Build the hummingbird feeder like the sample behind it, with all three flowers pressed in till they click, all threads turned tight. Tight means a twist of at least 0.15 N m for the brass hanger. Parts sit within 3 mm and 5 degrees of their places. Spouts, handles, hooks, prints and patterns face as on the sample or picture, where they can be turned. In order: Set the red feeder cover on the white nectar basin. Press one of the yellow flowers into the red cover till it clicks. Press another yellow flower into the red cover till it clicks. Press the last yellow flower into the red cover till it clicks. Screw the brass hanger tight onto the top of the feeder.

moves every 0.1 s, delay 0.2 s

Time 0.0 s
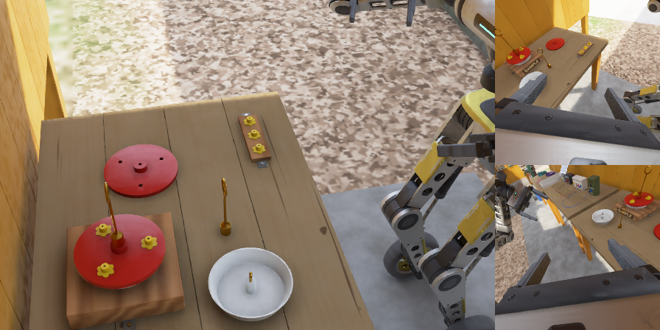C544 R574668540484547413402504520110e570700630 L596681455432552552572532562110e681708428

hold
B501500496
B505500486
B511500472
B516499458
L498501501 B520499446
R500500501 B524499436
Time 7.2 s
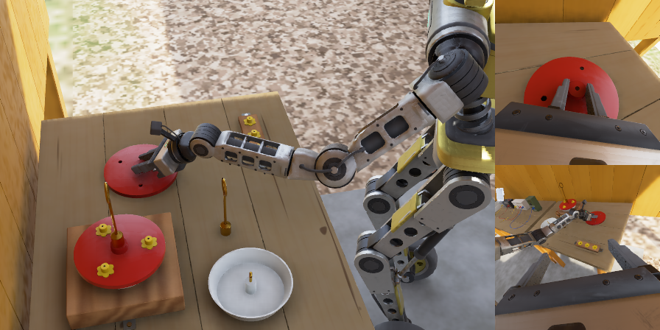C544 R553668588440547435428504569110e598701665 L437751515422557525530500595031e550720483

L516477498500502500500
L527477497500502500500e516510480
L540480496500503500500e524514474
L548483496500504500500e529514469
L552485495501505500500
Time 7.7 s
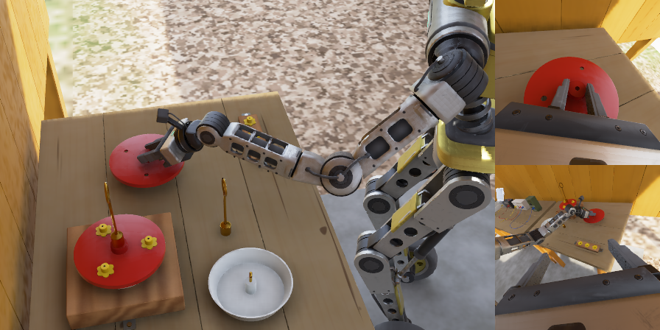C544 R553668588440547435428504569110e598701665 L443741515422557526532500595031e553722477

L553485495501505500500
L553485493500505499500
L552486490500504499500
L550488485500504500500
L549491479500505500500
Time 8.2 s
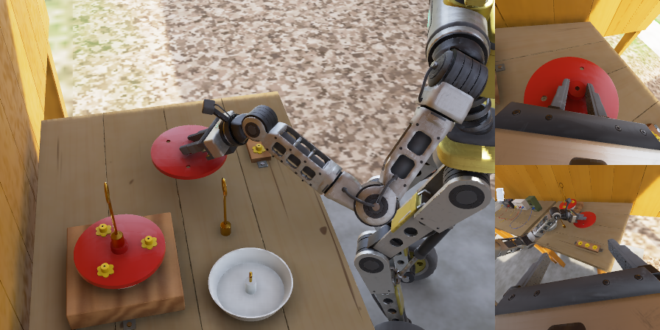C544 R553668588440547435428504569110e598701665 L470732512425557533540500592031e569727460

L548492474500505500500e544486463
L547493471500505500500e549484468
L546493471500505500500e553485474
L545493470500504500500e556489483
L545494469500504500500e558495494
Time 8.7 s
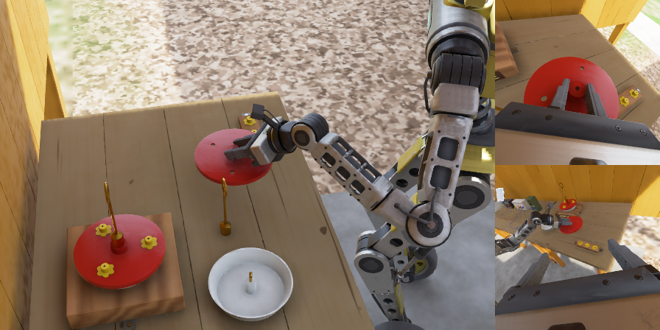C544 R553668588440547435428504569110e598701665 L496727501427557539547500588031e592721442

L545494469500504500500
L546493469500504500500
L546493468500504500500
L546493468500504500500
L545494468500504500500
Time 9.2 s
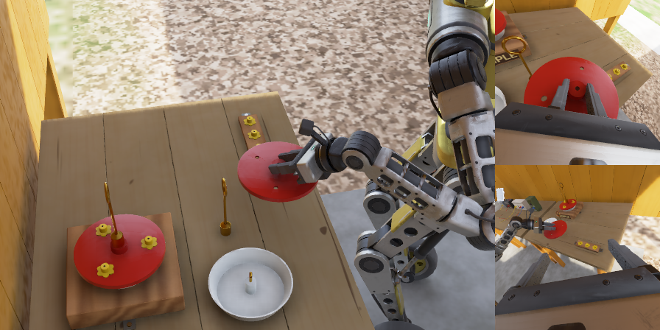C544 R553668588440547435428504569110e598701665 L521723486431557544554500584031e622718440

L543495468500505500500e538505527
L538497468500505500500e525510526
L523501469500504500500e511507514
L506507470500504500500
L486514470500504500500
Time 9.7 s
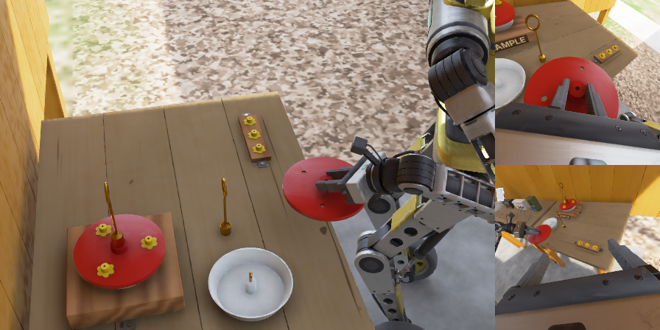C544 R553668588440547435428504569110e598701665 L544720470435557550561500579031e644720452

L471519471500504500500
L466520473500503500500
L469517477500503500500
L479512484
L488507491
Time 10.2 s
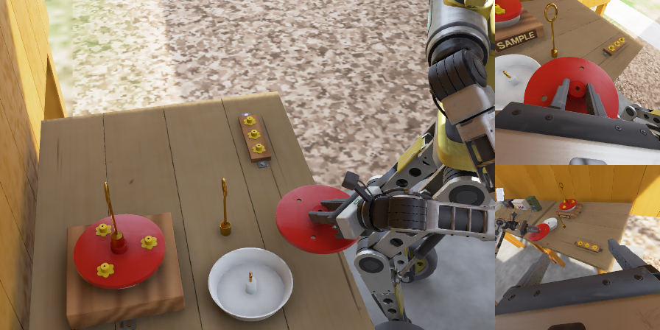C544 R553668588440547435428504569110e598701665 L535729454440557556567500574031e632720444

L494503496500500500500
L497501498
hold
hold
hold
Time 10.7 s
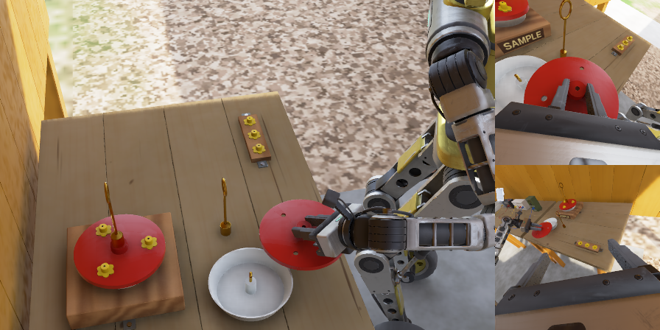C544 R553668588440547435428504569110e598700665 L530732450440557556568499573031e628720442

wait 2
L495500496
L489500492
L479500485
L470501478
L462501471
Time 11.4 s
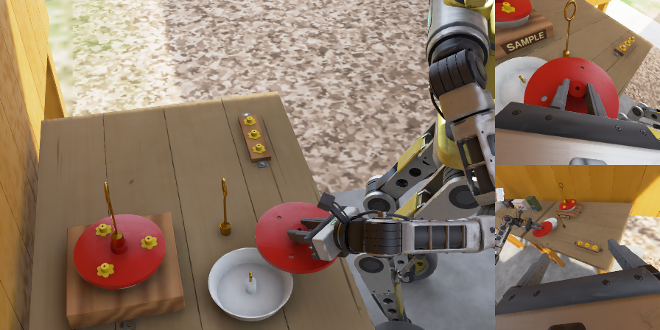C544 R553668588440547435428504569110e598700665 L527732448441557557569499573031e626719441

L458501469
L462503472
L469506477
L480508484499500501500
L489508491
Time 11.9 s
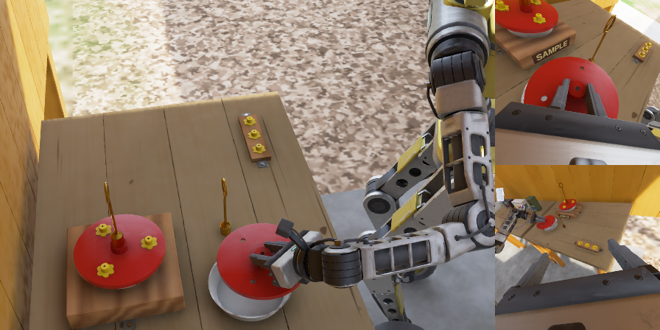C544 R553668588440547435428504569110e598700665 L507733433441557557569499573031e606712434

L495507496
L498505499
hold
hold
L501500500
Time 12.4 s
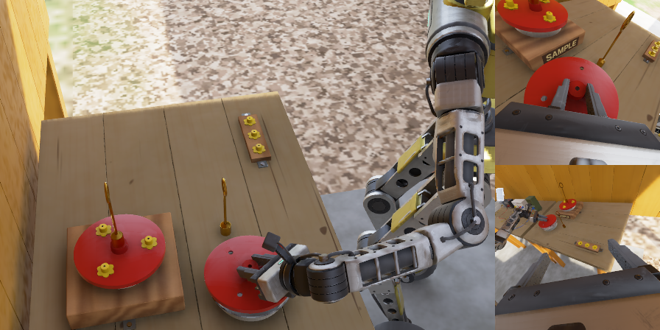C544 R553668588440547435428504569110e598700665 L503737430440557556569500572031e599710433

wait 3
L500501500
L500503500
L500504500
L500505500
L500505500
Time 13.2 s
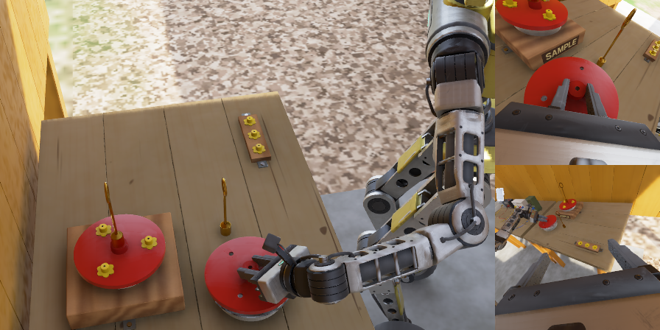C544 R553668588440547435428504569110e598700665 L503738430440557556569500572031e599710433

L500505500
L500505500
L501505500
L501504500
L500504500
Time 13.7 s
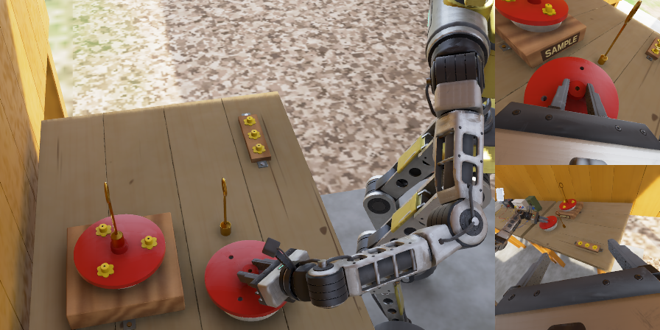C544 R553668588440547435428504569110e598700665 L503740430440557556569500572031e599711434

L500505500
L500505500
L500505500
L500504500
L500503500
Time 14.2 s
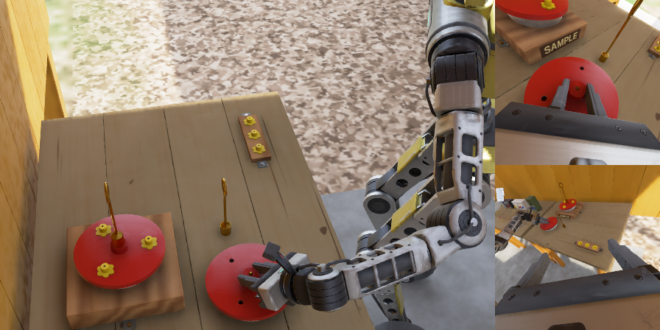C544 R553668588440547435428504569110e598700665 L503743430440557556569500572031e599712434

L500502500
hold
hold
L500501500500500500521
hold
hold
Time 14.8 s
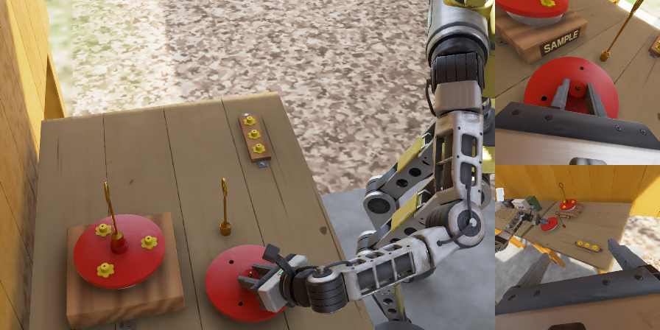C544 R553668588440547435428504569110e598700665 L503744430440557557569500572042e599712434

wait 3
L501497499
L502493499
L503487498
L505483499500500500497
L508482507
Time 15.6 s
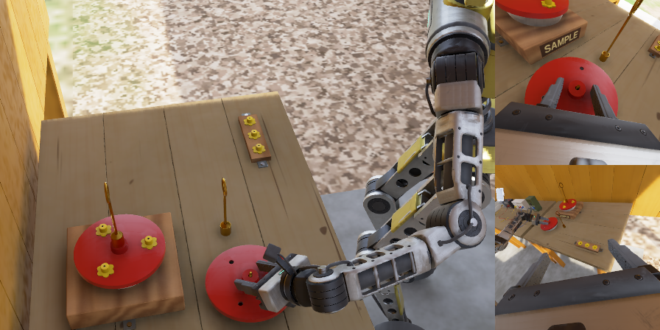C544 R553668588440547435428504569110e598700665 L504743430440557557569500573052e599712434

L510485518500501499500
L512492532500502499500
L513497543500502500500
L514500550500502500500
L514501553500503500497
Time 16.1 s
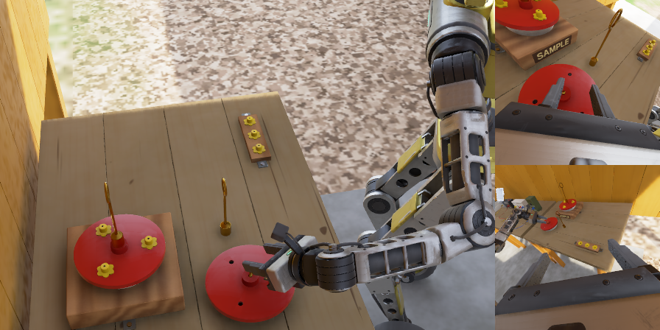C544 R553668588440547435428504569110e598700665 L508736437442558557570500572049e606712434

L514502553500503500500
L514502553500503500497
L515502553500503499500
L514502553
L513502553500502500500
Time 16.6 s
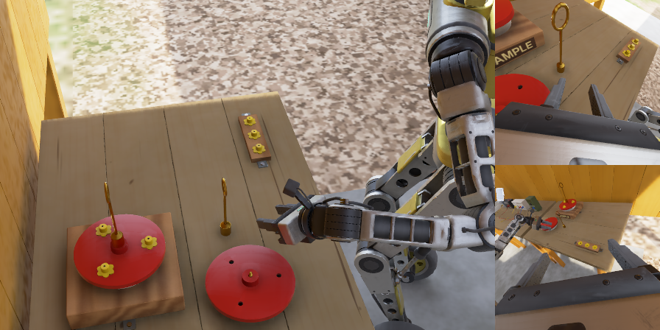C544 R553668588440547435428504569110e598700665 L515736464444558559572500569045e616717438

L511501553500503500497
L507502552500503500500
L501502552500503500500
L494501552500503499500e469506502
L489501552499503499497e460509505
